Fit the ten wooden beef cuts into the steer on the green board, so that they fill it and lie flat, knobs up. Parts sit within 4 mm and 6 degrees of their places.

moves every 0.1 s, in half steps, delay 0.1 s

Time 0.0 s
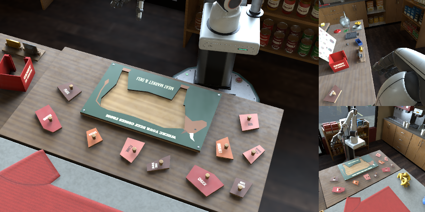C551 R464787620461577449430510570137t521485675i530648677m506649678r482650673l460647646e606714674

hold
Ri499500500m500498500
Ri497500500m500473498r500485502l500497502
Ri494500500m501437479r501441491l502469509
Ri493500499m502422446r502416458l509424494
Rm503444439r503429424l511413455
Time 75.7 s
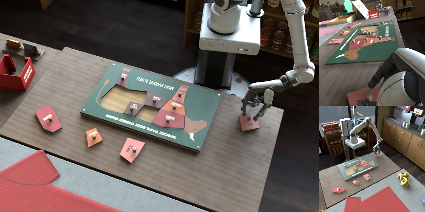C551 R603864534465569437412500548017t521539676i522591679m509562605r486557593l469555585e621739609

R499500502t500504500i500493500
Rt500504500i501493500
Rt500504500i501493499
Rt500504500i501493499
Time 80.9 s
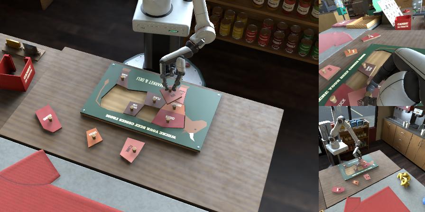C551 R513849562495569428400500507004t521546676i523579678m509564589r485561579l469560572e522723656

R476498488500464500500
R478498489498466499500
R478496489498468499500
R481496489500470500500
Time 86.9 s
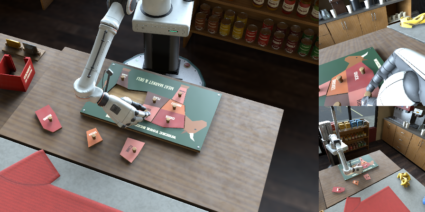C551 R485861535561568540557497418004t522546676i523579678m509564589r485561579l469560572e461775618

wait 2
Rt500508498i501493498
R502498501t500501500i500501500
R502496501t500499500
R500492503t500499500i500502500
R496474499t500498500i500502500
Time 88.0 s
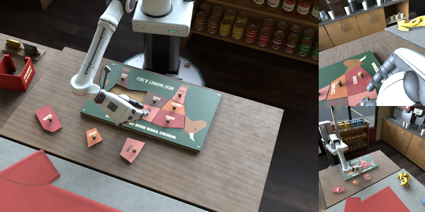C551 R481855532563568537553497415011t522541677i522584678m509564590r485561580l469559573e460772619

R405494470500536500500t499494500m500500506r500499506l501499505
R407500471501536498500t499500500m500502505r500500505
R405500470500538500500m500500503r500500503l501500502
R407500468502538501500m500500503r500500503l500500502
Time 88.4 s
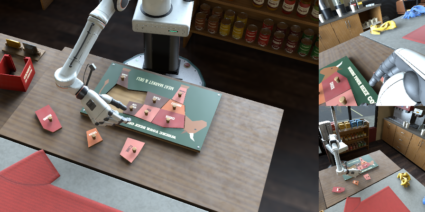C551 R461853525571567521530498405029t521531677i521600678m509563600r486558589l469556580e452774623

R408500469502538501500m499500503r500500503l500500502
R410500471500538500500m499500503r500499502l500500502
R408500469499538502500r500499502l501500502
R412504470500536503500m500499502
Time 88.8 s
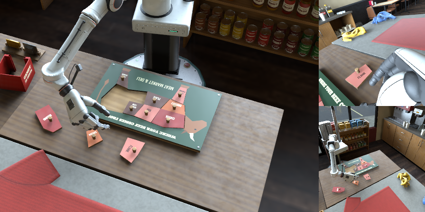C551 R441852517575567502503499400028t521533677i521601678m509563604r486558593l469556583e445776626

R418508473502534501500l501499501
R433512477502528501500
R450518481499522502500
R475516489499514502500
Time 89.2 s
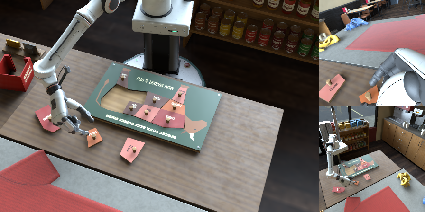C551 R423854510573567485479501402027t521533677i521601678m509561605r486557594l470555584e441781628

R491512498
hold
hold
hold
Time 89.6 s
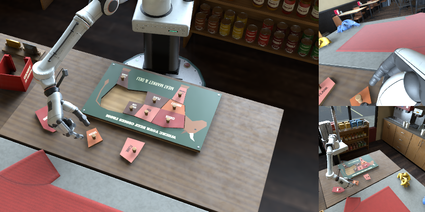C551 R419857508572567480473500404027t521533677i521601678m509561605r486557594l470555584e440783629

hold
hold
R504498501
hold
hold
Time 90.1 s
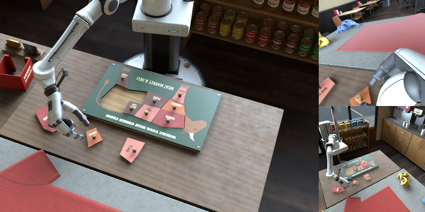C551 R419857508572567480473500404027t521533677i521601678m509561605r486557594l470555584e441782629

hold
R518506497t500506500i500493500
R535516493
R542522491t500506500i500493500
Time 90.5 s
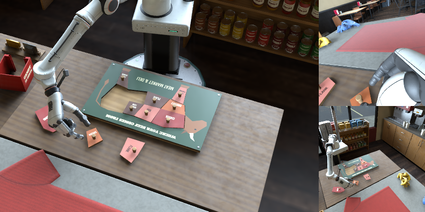C551 R420857508572567480473500404026t521534677i521600679m509561605r486557594l470555584e441782628

R535522493t500505500i500493500
R524518497t500505500i500493500
R514514499t500505500i500493500
Rt500505500i500493500
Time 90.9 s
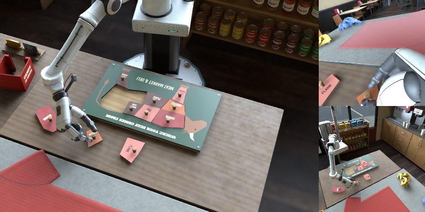C551 R428863506572567480473500404013t521541677i522590679m509561605r486557594l470555584e444781626

R502502501t500505500i501493500
Rt500506499i501492499
Rt500506499i501492499
Rt500504499i500495499
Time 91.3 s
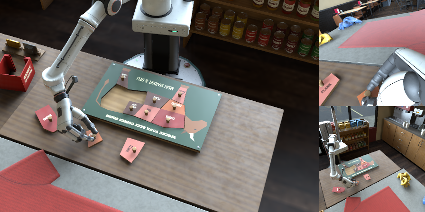C551 R428864506572567480473500404004t521547677i523583679m509562605r486557594l470555584e444781626

Rt501509497i502490496m500500497r500501497l501501498
Rt501515495i502485494m500499495r500500496l501501496
Rt502516495i503485494r500500496
R503494503t501516495m500500495r500500496l501501496
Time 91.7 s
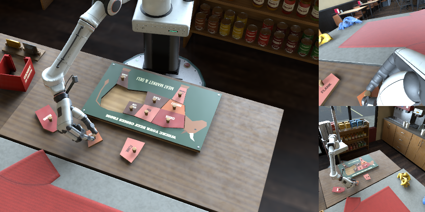C551 R428864506572567480473500404003t521547677i523581678m509562603r486557592l470556582e444781626

R503474503m500500495r500500496l501501497
R503450503500502500500i502485495r500501496l501501497
R507434514499508502500m500500496r500501496l500501497
R516436527502514501500t502515496m500500496r500501496l500501497
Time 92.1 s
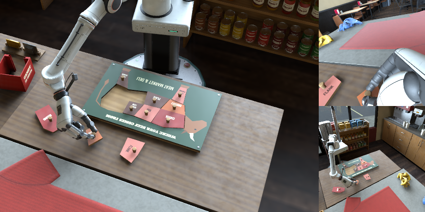C551 R428859506572567479472500404002t521548676i523581678m509561597r486557587l470557578e444777627

R523452538502518501500
R529470546500522500500m500500496r500501496l500501497
R533486554500526500500
R535492558500530500500m500501497r499501497l500501498
